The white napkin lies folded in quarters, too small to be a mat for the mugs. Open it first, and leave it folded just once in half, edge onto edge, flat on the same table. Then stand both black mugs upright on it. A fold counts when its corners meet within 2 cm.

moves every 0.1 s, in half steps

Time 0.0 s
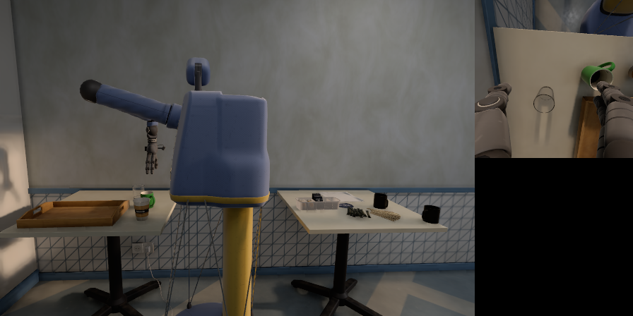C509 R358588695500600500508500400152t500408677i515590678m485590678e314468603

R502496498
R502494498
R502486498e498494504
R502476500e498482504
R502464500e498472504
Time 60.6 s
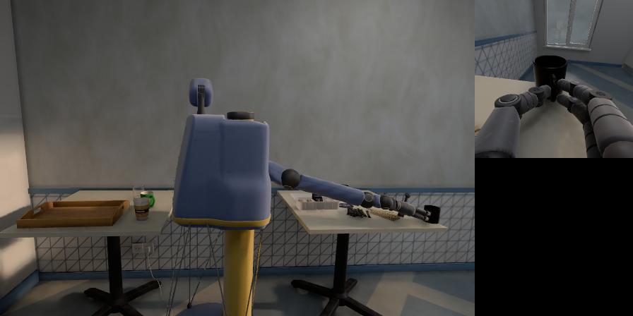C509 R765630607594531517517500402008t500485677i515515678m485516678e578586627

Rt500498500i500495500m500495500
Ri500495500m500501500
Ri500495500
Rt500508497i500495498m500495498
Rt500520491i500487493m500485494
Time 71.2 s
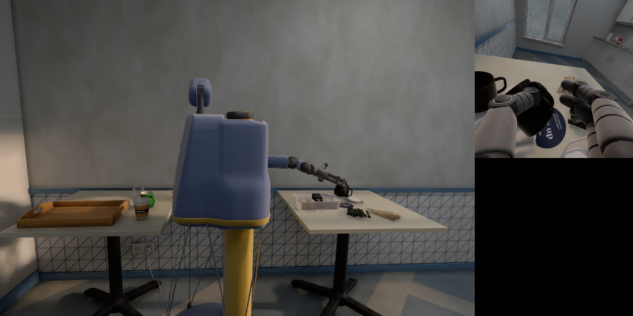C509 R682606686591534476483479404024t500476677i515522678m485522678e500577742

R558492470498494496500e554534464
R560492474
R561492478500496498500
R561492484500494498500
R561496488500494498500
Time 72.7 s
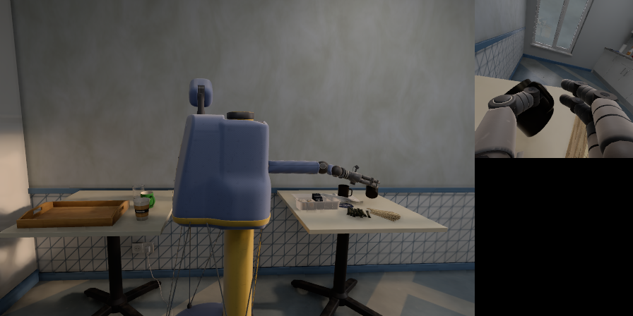C509 R735607683594530486493477403024t500476677i515522678m485522678e544583709

R554508528500498500500
R549514537
R543514535
R526508524
R507500510502498500500
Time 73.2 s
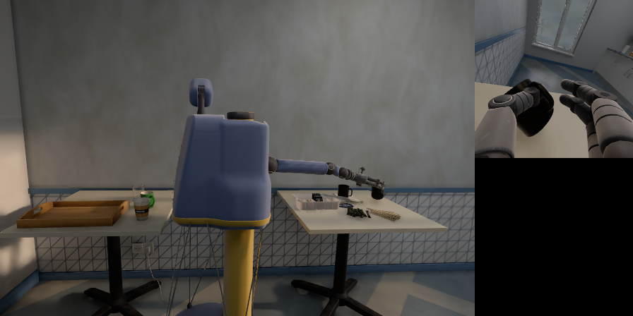C509 R748611691594530486493476403024t500476677i515522678m485522678e556577698

Rt500501499
hold
hold
Rt500501500
hold
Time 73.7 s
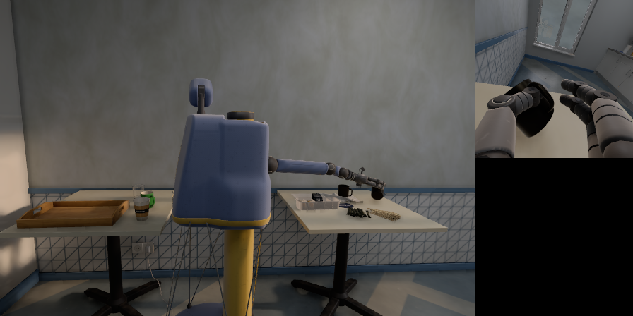C509 R748611691595530487494476403024t500476676i515522678m485522678e556578698

hold
R500512498
R500528498t500501500
R498530494
R491518491
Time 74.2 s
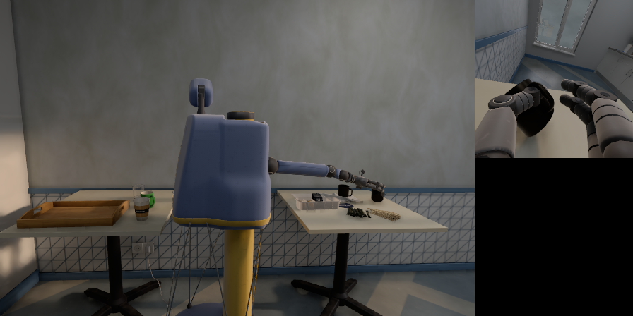C509 R748616691595530487494476403023t500476676i515522678m485522678e556579696

R482508477e492522499
R476506468500502500500e484526505
R473510462500504500500e482526507
R475512464500504500500t500499501
R484508475
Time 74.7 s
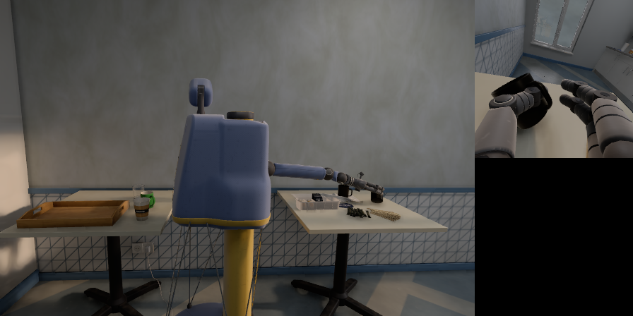C509 R742619684594529485492477403022t500478676i515522678m485522678e551585700

Rt500498501
hold
R498500498
R498500496t500497500
R491500487
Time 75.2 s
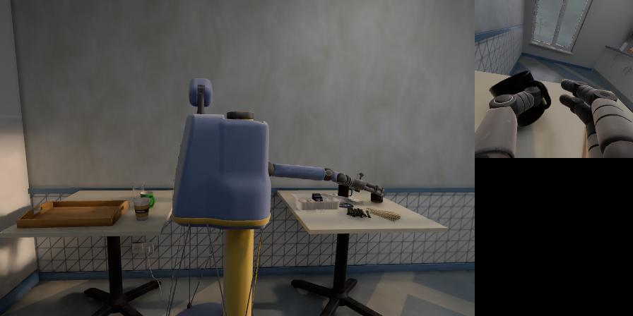C509 R742619682594529485492477403023t500477677i515522678m485522678e550586700

R484502475
R482508467
R482514467
R482520469
R482522475
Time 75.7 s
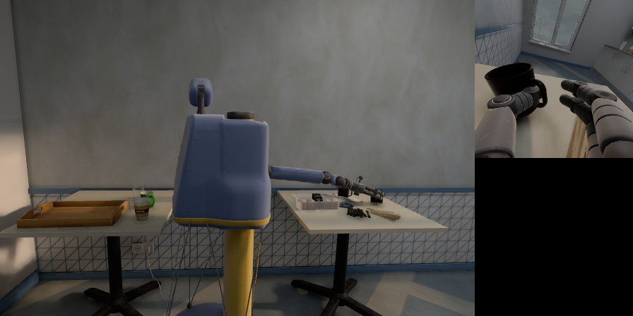C509 R737624675594529485492477403025t500475677i515522678m485522678e547590702

R484522479
R489520481t500500501
R493518486
R495514492
Rt500501500
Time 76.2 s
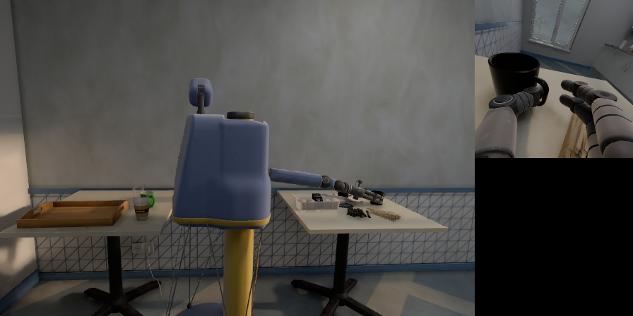C509 R735629671594529485492477403024t500476677i515522678m485522678e545593701

R498500498
hold
R498496498
hold
Rt500499499
hold
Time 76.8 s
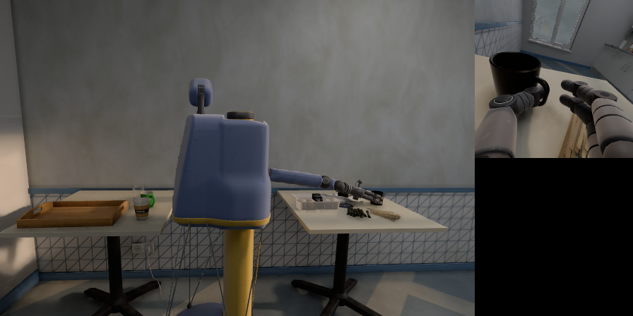C509 R735630671594529485492476403023t500476677i515522678m485522678e545593701

R500496496
hold
hold
hold
R496498498
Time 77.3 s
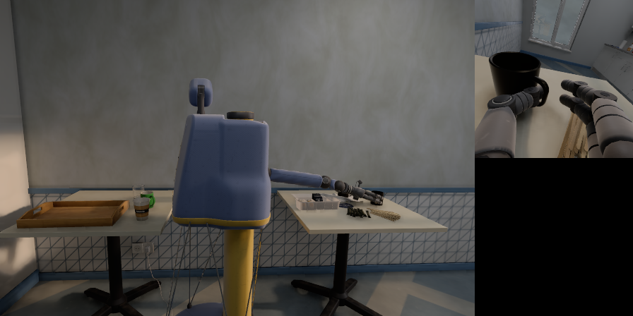C509 R735630671594529485492476403024t500476676i515522678m485522678e545593701

R492500497
R486500501t500500501
R482498505
R481496509
R481496511
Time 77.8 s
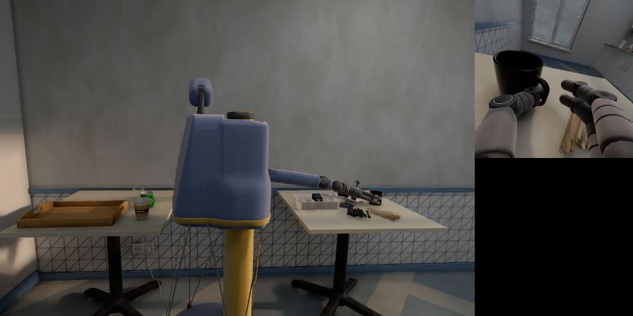C509 R731630673594529485491476403023t500477677i515522678m485522678e542594704

R477496516t500499500e483508513
R475494514e481508515
R484494507t500498500e489504509
Re498500500
hold
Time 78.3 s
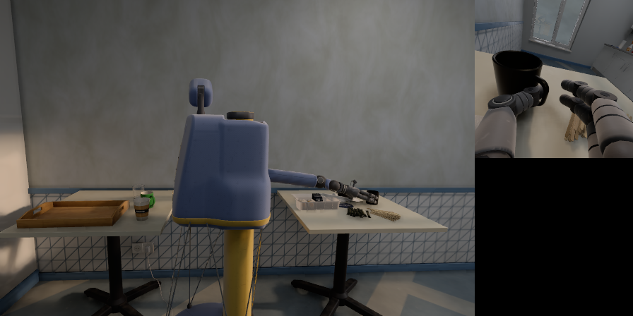C509 R728630675594529484492476403024t500475677i515522678m485522678e538595708

R498496498
hold
hold
hold
R500490498
R500486498t500501500
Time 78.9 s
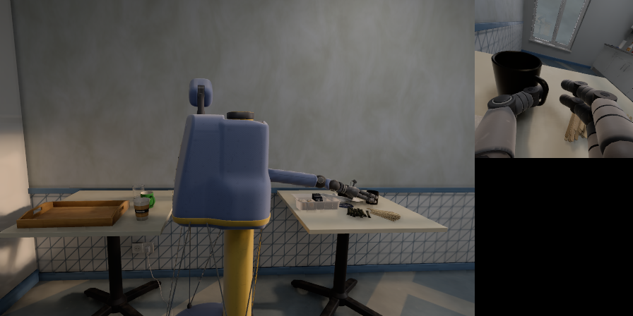C509 R728629675594529485492476403025t500475677i515522678m485522678e538595708

R500482498t500501500
R498482498
R498486498
Rt500501500
Rt500501500
Rt500501500
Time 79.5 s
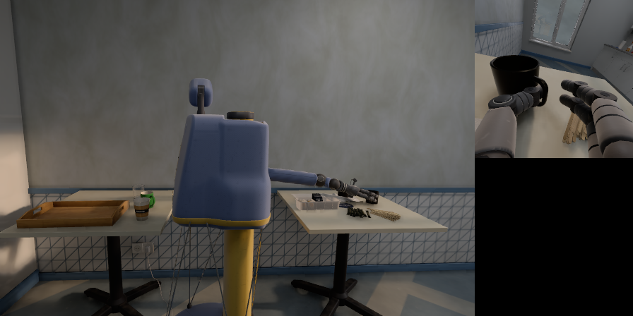C509 R728627675594530485492476403024t500476677i515522678m485522678e538594708

R500494498500500500500
R500492498489498509500
R500488500477496518500
R502486502471494522500
R502488502469494522500
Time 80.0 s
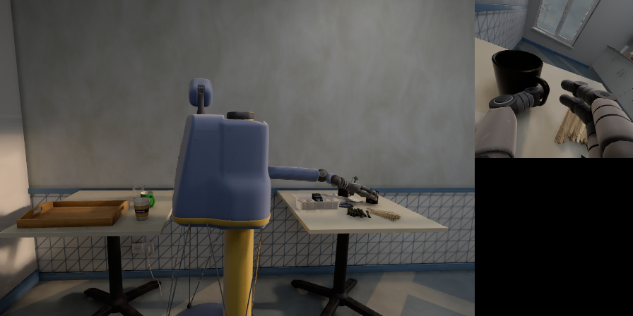C509 R729626675591538482499460408023t500477677i515522678m485522678e541591707

R504490502469496522500
R504488504471496522500e534482476
R502488502475496520500
R500494500483498513500
R500494500498500502500t500499500
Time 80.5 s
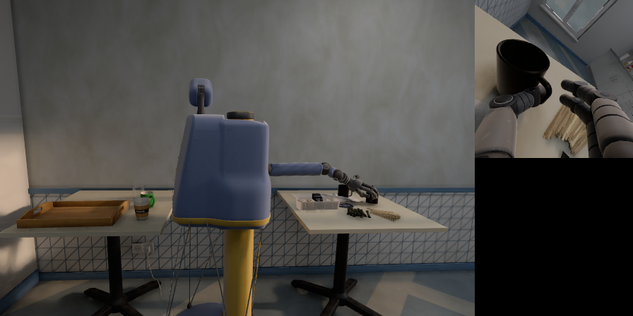C509 R729625676585548476509442419023t500477677i515522678m485522678e547587703

R498498496512502493500
R496502494523504484500
R494502494529504480500t500499500
R492502495531504478500
R491504493531506478500
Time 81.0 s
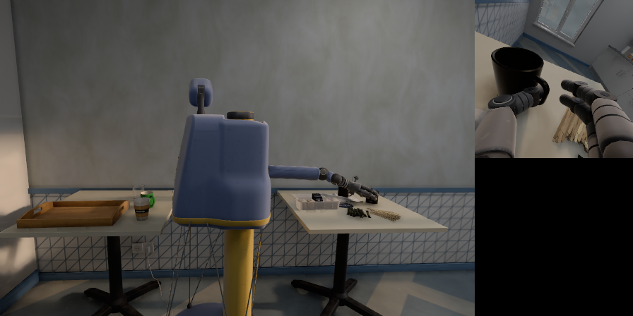C509 R729626676590539482498461408025t500475677i515522678m485522678e542590707

R494504494531506478500t500500499
R494504496529504478500t500501499
R496502496517502485500
R498498498506502494500
hold
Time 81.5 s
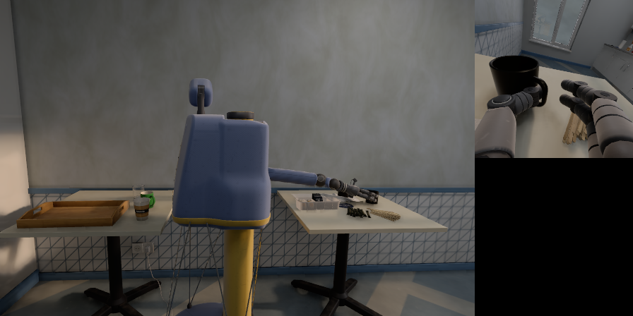C509 R728627675594530484491477403024t500476676i515522678m485522678e539593708

R498494498t500501500
hold
hold
Rt500501501
R498496498
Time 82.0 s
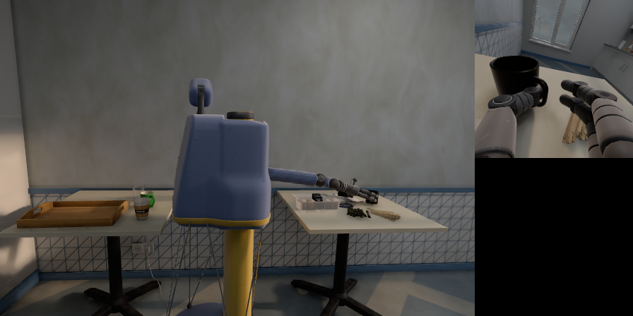C509 R728627675594530484491476403023t500476677i515522678m485522678e538593709

R498496498500506500500
R496496500500510500500
R496494500502512500500
R494496498502512500500
R496496498500512500500t500500499
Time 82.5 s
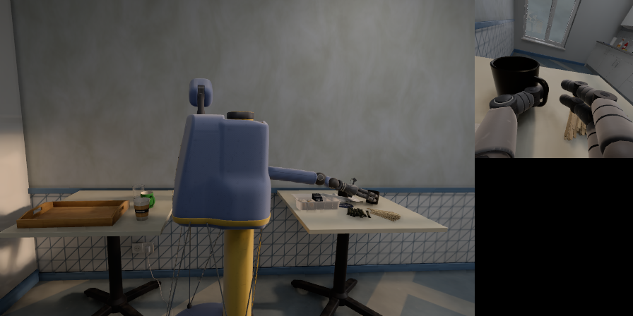C509 R727627675592530476483477404023t500476677i515522678m485522678e539591710

R496496500500512500500
R496496500500512500500e508496495
R496496500500510500500
R496496498500506500500
hold
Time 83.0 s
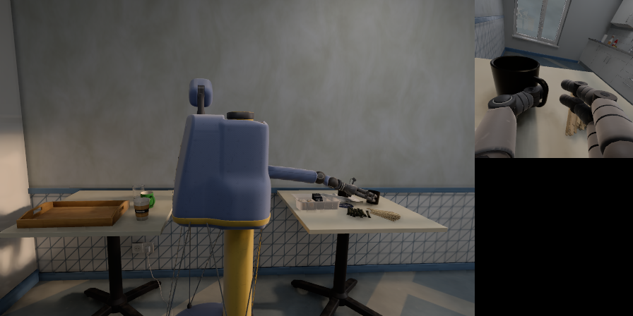C509 R727627675590530469475476406024t500476676i515522678m485522678e539590710

hold
hold
hold
R508506499
R516516501
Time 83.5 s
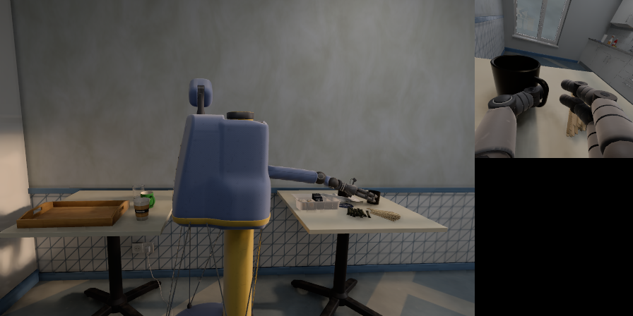C509 R728628675590529469475476406023t500476676i515522678m485522678e540590709

R510514501
R500506502
R494504504t500499501
R496504504
R496504504
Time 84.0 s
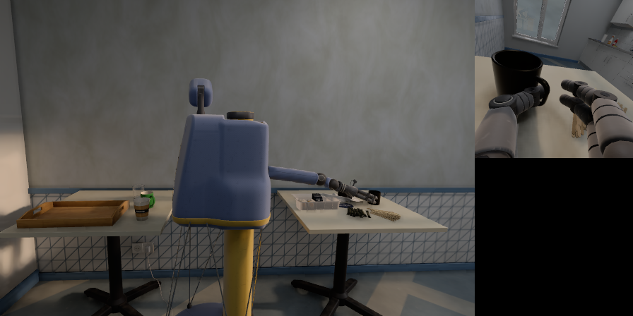C509 R729631677590529469475476406023t500477677i515522678m485522678e541590708

R496506502
R496508502
R496508504
R494510504t500497501
R494510504
